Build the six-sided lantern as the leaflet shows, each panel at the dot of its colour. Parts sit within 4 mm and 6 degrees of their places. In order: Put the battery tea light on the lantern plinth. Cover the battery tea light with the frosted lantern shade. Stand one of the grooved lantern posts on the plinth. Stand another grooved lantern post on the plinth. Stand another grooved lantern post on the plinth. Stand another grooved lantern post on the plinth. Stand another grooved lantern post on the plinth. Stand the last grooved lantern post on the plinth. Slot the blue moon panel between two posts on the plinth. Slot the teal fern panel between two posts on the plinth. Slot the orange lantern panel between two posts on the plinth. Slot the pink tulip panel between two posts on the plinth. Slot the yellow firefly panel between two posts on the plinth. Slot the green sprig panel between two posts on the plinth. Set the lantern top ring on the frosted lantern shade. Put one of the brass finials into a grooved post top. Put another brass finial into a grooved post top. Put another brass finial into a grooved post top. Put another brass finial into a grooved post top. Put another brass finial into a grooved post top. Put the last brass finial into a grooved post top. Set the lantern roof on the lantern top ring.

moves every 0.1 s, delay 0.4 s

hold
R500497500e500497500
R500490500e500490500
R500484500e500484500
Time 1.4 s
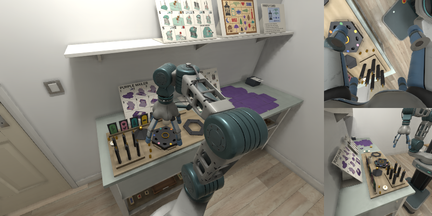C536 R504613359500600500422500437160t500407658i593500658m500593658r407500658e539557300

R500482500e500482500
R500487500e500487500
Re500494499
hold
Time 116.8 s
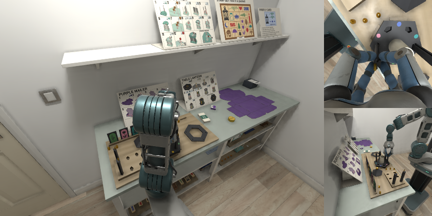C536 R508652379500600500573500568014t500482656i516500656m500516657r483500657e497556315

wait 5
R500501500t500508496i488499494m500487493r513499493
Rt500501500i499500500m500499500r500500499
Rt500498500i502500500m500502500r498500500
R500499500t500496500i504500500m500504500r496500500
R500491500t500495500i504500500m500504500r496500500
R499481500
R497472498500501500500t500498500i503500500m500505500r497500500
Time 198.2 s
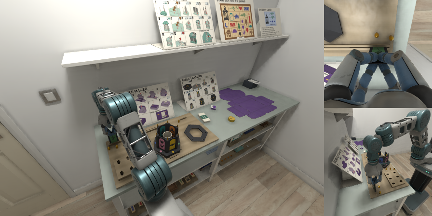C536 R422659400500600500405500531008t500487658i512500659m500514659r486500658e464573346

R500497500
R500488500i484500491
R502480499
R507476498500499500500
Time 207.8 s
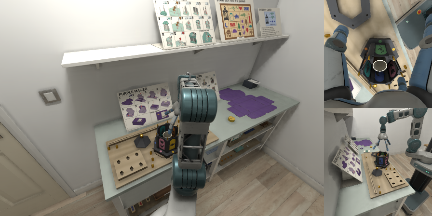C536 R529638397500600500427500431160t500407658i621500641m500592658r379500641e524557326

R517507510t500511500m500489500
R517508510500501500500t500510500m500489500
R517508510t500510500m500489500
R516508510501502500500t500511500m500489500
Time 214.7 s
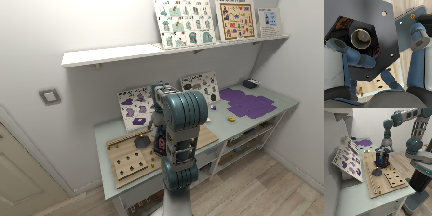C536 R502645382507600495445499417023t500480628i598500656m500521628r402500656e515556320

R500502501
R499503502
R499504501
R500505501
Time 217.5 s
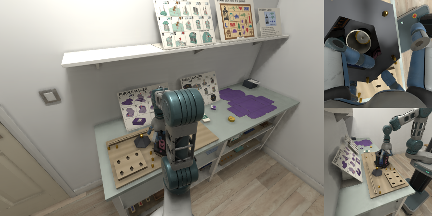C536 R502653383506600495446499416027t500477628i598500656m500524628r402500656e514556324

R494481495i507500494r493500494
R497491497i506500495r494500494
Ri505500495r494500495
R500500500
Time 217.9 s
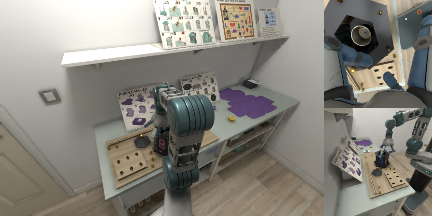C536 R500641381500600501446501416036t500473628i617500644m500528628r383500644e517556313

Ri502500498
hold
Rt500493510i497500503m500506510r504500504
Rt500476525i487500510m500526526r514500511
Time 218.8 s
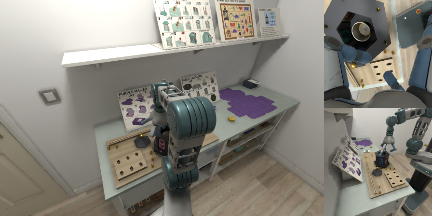C536 R499639380500600500446500416049t500465639i620500641m500534638r380500641e517556312

hold
R499500499t500505500i493500501m500494500r507500501
R496502496t500512500i487500501m500488500r513500501
R492505492500501500500i488500500r512500500
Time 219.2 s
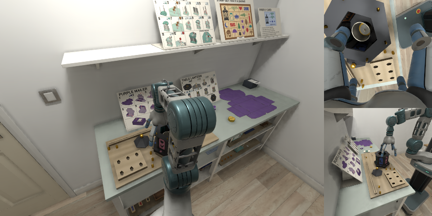C536 R499639380500600500446500416160t500409658i594500657m500591658r405500657e517556312

R490506490500503500500t500510499i490500499m500490499r511500499
R490507489500504500500t500511499i490500499m500490499r510500499
R490508489500505500500t500511500i489500500m500489500r511500500
R490508489501505500500t500512500i488500500m500489500r512500500
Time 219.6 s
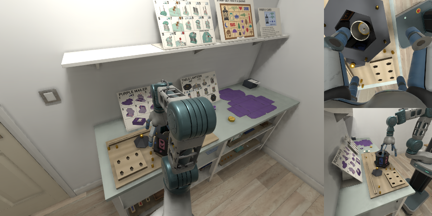C536 R498639379500600500445500416151t500415658i586500658m500585658r414500658e517556312

R490509489501506500500t500513500i488500500m500488500r512500500
R491509489500506500500t500512500i488500500m500489500r512500500
R492510490500506500500t500512500i488500500m500489500r512500500
R492511491501505500500t500512500i488500500m500488500r512500500
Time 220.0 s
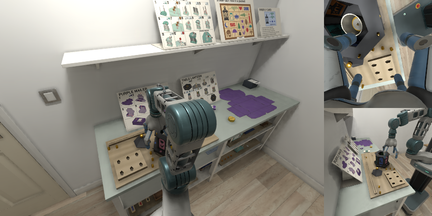C536 R494643374501600500440501420126t500428657i573500658m500573658r427500657e516556309

R492514490500505500500t500512500i488500500m500488500r512500500
R491518489498505501500i488500500m500488500r512500500
R492523488496505501500i488500500m500488500r512500500
R493528488495505502500t500513501i488500500m500488500r512500500
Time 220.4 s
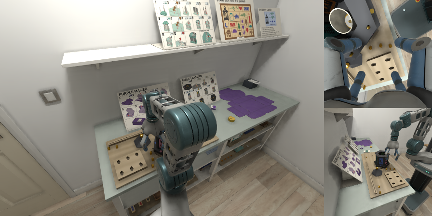C536 R490646371501600503433503426101t500441657i560500658m500561658r441500658e516557307

R495532489493505504500t500514501i488500500m500487500r512500500
R498536490492506505500t500516502i487500500m500487500r512500500
R501500504500500500500t500526503i514500500m500513500r486500500
Rt500538505r482500500
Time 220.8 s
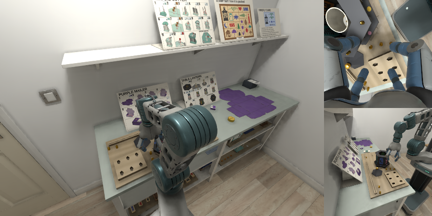C536 R487648369505599509427510432095t500433656i546500658m500547658r454500658e515558304

R514499511t500527501
Rt500504500m500508499
Rt500496500
R499499500498500502500
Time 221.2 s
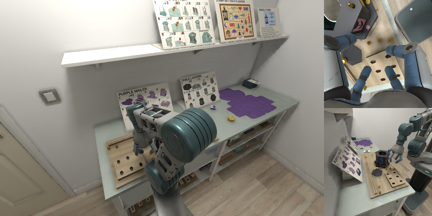C536 R485648368511598516428519433084t500444658i547500658m500547658r453500658e516558302

Rt500496500
R500500500
R499502499t500509500i492500500m500492500r508500500
R497507497499501501500t500512500i488500500m500488500r512500500
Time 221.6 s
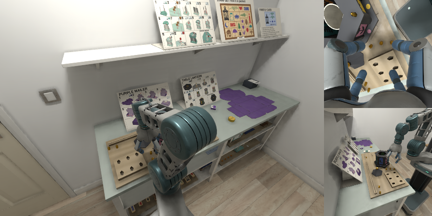C536 R485649368506599512427513433088t500448657i554500658m500554657r445500658e515558303

R496512495498503501500t500512500i488500500m500488500r512500500
R496514495498504501500t500512500i487500500m500488500r513500500
R497516496499504501500t500512500i487500500m500488500r513500500
R499517497499504502500t500512500i487500500m500488500r513500500
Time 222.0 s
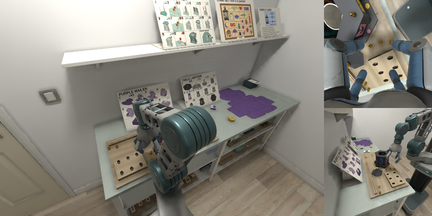C536 R485649368506599511427511433083t500450658i552500658m500552657r448500658e515558303

R500517498498504502500t500512500i487500500m500488500r513500500
R502518499498504501500t500511500i487500500m500488500r513500500
R503519501499504501500t500505500i494500500m500493500r506500500e497496517
R504519503499504501500t500504500i495500500m500495500r506500500e500497520
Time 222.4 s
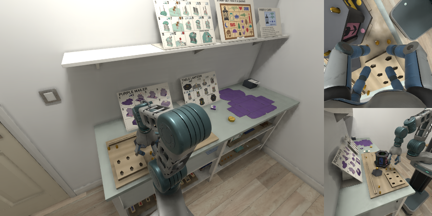C536 R483656366505600508423509437053t500465658i536500658m500537658r463500658e512557305

R506519505499504501500t500502499i496500498m500497499r504500498e499498521
R505519505499503501500t500506498i492500497m500493497r508500497e497500520
R505518504499503501500t500501500i499500500m500498500r501500500e496500519
R504517503e497501517
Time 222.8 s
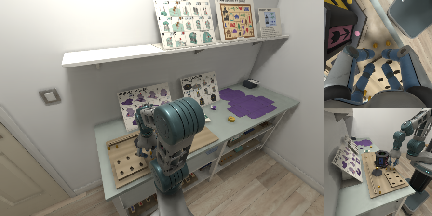C536 R484664366503600505419506442030t500476658i524500658m500526658r475500658e510556310

R502513502e498501514
R500507501
hold
hold
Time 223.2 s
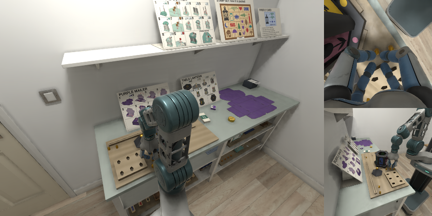C536 R486672367502600503416504446022t500480657i520500657m500521656r480500657e509556319

R501508501
R502515501500501500500
R502517501e496504517
R501514501e498504514
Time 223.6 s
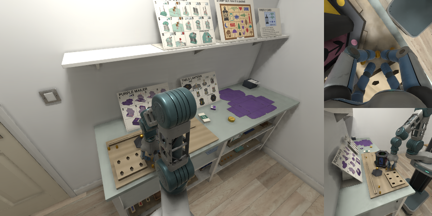C536 R486675368502600503416504446025t500478657i522500658m500523657r478500658e508556323

R501508500
hold
hold
hold
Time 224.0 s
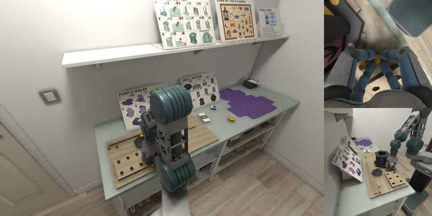C536 R487680368502600503416504447025t500478657i522500658m500523657r478500658e507557328

Rt500505500i495500500m500495500r505500500
hold
Rt500505500i494500500r506500500
Rt500505500i494500500m500495500r506500500
Rt500505500i494500500m500495500r506500500
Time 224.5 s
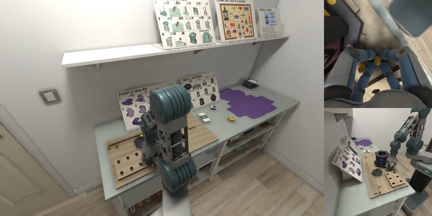C536 R487682368502600503416504447025t500478657i522500658m500522657r478500658e506557330

Rt500505500i494500500m500495500r506500500
Rt500502499i497500498m500498499r503500498
Rt500504497i492500495m500494496r508500495
Rt500507495i488500492m500489493r512500492
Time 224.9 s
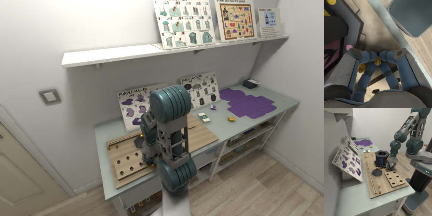C536 R487682368502600503416504447014t500484658i516500658m500517657r484500658e506557330

Rt500508495i486500492m500488493r514500492
R500499500i487500493r513500493
R499492500i488500494
R499482500t500507497e515497487
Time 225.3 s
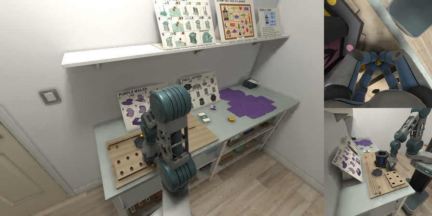C536 R487682368502600503416504447010t500486657i515500658m500515657r486500658e506557330

R499469499e526496480
R499460498e532497476
R497453497e532498475
R496449496e527499475
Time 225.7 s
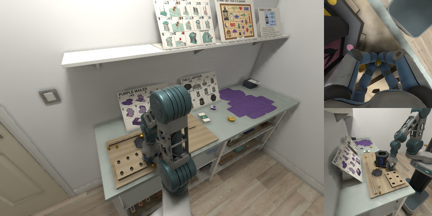C536 R487680368502600503416504447009t500487657i514500657m500515657r486500657e507557329

R496447496
R498447496
R502449498
R508453501
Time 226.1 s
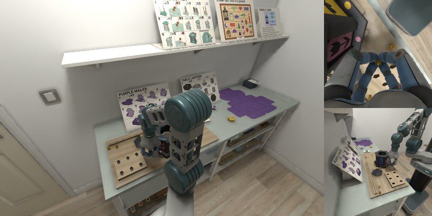C536 R486662367502600504416504447009t500487657i514500657m500515657r486500657e522556316

R519461507
R528468513
R538476519
R543484523
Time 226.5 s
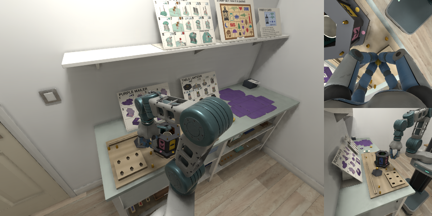C536 R486639366502600504416504447009t500487657i514500657m500515657r486500657e528557308

R546492524
R547499525
R544508524
R539516521
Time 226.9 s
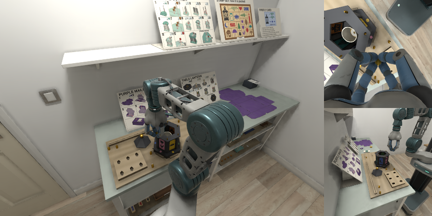C536 R497628371502600503416503446009t500487657i514500657m500515657r486500657e531557306

R528524516
R518529510
R509528505
R503522502
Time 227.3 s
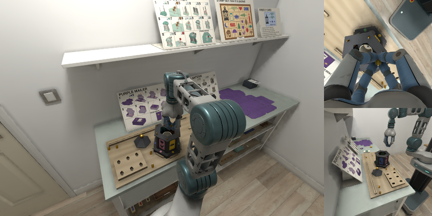C536 R516627381502600503416503446009t500487657i514500657m500515657r486500657e532556309

R500512500
hold
hold
hold
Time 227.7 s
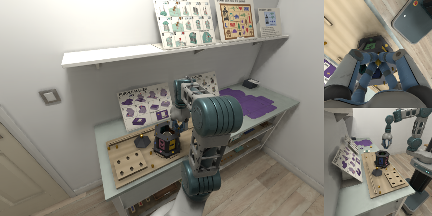C536 R525639385502600503416503446009t500487657i514500657m500515657r486500657e533556315

R499500500
R498502499
R498504499
R499504499
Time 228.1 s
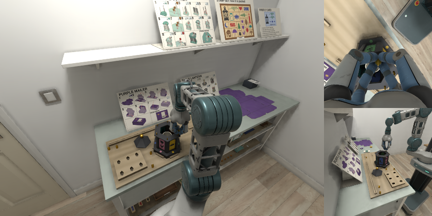C536 R525641386502600503416504447009t500487657i514500657m500515657r486500657e533556315

R500504500
R500505500
R500505500
R500505500
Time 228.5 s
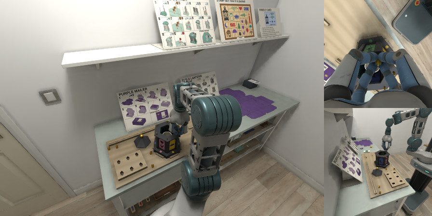C536 R525642385502600503416504447009t500487657i514500657m500514657r486500657e533556315

R500505500
R500504500
R500503500
hold
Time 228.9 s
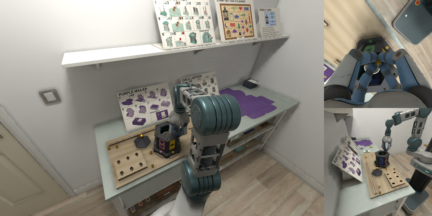C536 R525644385502600503416504446009t500487657i514500657m500514657r486500657e533556315

hold
R500500500
hold
hold
hold
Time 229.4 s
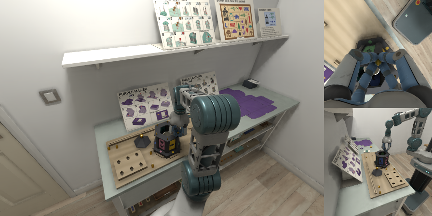C536 R525645385502600503416504447009t500487657i514500657m500514657r486500657e533556316

Rt500504498i493500497m500494497r508500496
R500502500t500501500i499500500m500499500r501500500
Rt500498500i502500500m500502500r498500500
Rt500496500i504500500m500504500r496500500
Rt500493500i507500500m500507500r493500500
R500502500t500493500i507500500m500509501r491500500
Ri504500500m500510501r491500500
Rt500498500m500509502r492500501
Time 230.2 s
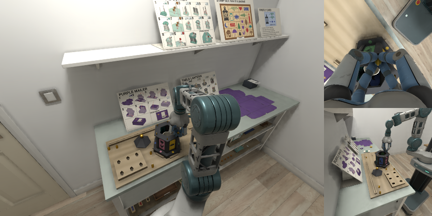C536 R525645385502600503416504447011t500485658i515500658m500515657r485500658e533556316

Rm500509502r494500501
Rm500508503
R500497499499500501500m500508503r497500501
R500488499497500502500
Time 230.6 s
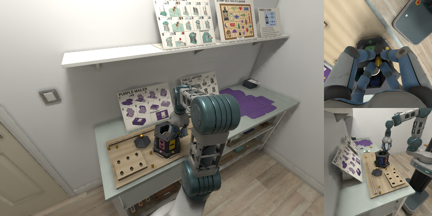C536 R525646385502600503416504447022t500478657i522500658m500520656r479500656e533556316

R498479500497500502500m500502502r502500501
R494475500498500501500m500495500r504500500
R486477499m500493499
R474486498
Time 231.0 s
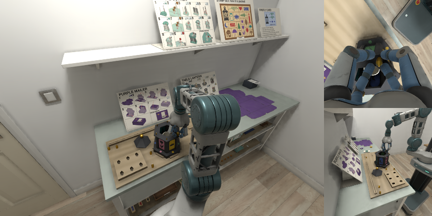C536 R525645385502600503416503447029t500478657i522500658m500526657r475500657e533556316

R462494496500504499500
R452499494501514497500
R446504491502523495500
R445511489503528494500
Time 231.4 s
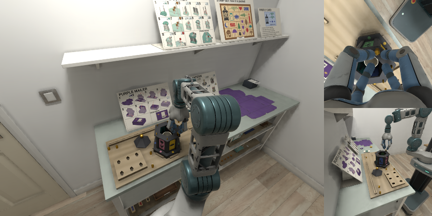C536 R522636385500600500415500447028t500478657i522500658m500525658r477500658e532556315

R450520490504529494500
R457531491506529494500
R466541493506528494500
R476548495505524495500
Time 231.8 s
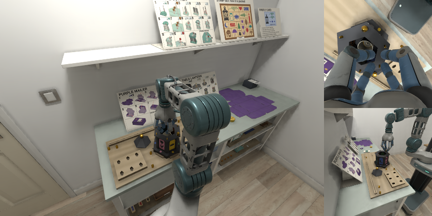C536 R503635383504600501407504463026t500478657i522500658m500522658r478500657e525556316

R485551498504517497500
R494552500503508499500
R500546500
R504534501
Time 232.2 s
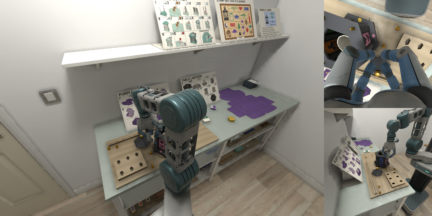C536 R485647379514599505401514505026t500478657i522500658m500522658r478500657e512556321

R504521501500500501500
R502509500
R501502500
hold
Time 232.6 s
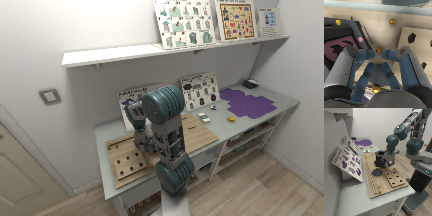C536 R481668379519598506404517521025t500478657i522500658m500522658r478500657e501558330

hold
R502508501
R503516502
R504518502
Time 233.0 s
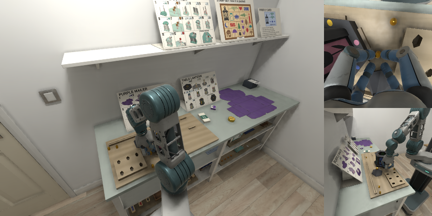C536 R482674379518598506404517522025t500478657i522500658m500522658r478500657e499559333

R503514501
R502508500
hold
hold
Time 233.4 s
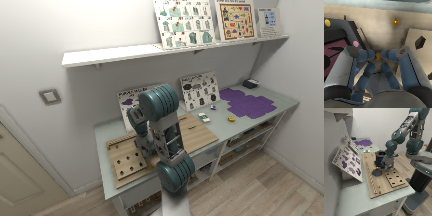C536 R483677379518598506404517521025t500478657i522500658m500522658r478500657e498560336

Rt500505500i495500500m500496501r505500500
hold
Rt500505500i495500500r505500500
Rt500505500i495500500m500494500r505500500
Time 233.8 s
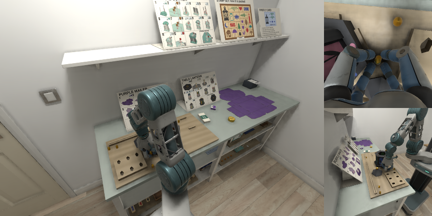C536 R483681380518598506404516521025t500478657i522500658m500521657r478500657e497561338

Rt500505500i495500500m500494499r505500500
Rt500505500i495500500m500494499r505500500
Rt500501499i498500499m500499499r501500499
Rt500504498i494500497m500494498r506500497
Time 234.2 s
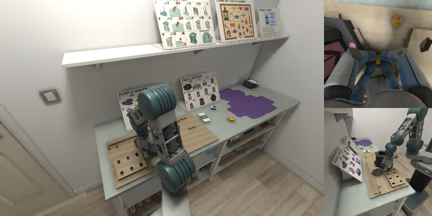C536 R483681380517598506404516521016t500483658i517500658m500519658r483500657e497561338

Rt500507496i490500494m500490495r511500494
Rt500509496i487500493m500487494r513500493
R500499500
R499492500m500488494
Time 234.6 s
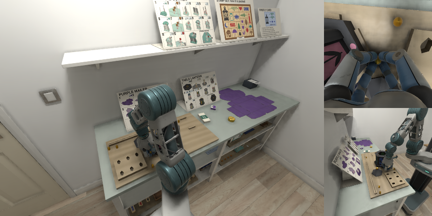C536 R483681380518598506404516521013t500485658i515500658m500516658r484500658e497561338

R497483500
R495471499
R493462499
R493455502
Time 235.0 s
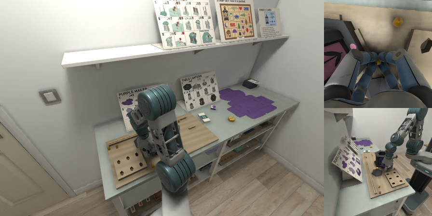C536 R483681379518598506404516521010t500486657i514500657m500515657r485500657e497561338

R493451506
R497452511e512497491
R502456517
R510464524
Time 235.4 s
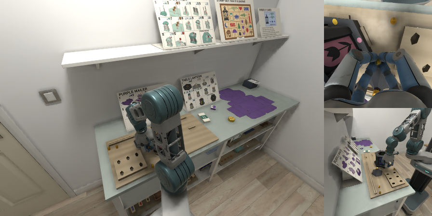C536 R481667379518598506404516521010t500486657i514500657m500515657r485500657e500558331

R517472529
R526480533
R533485536
R537488536
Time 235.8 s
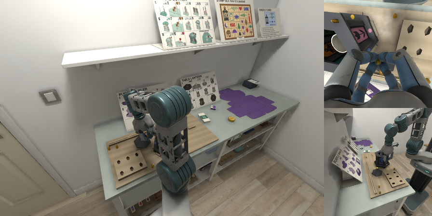C536 R482646386518598506404516521010t500486657i514500657m500515657r485500657e506557327

R538489533
R537489530
R532491526
R524498520
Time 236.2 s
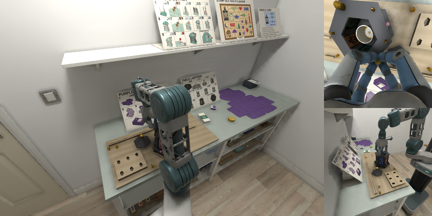C536 R495639401518598505404516521010t500486657i514500657m500515657r485500657e507559333

R516505513
R508511506
R503514502
R500510500
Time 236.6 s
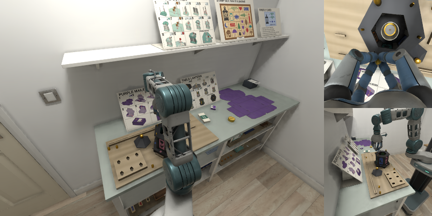C536 R508636412518598505404516521010t500486657i514500657m500515657r485500657e510561340

hold
hold
hold
R499500499
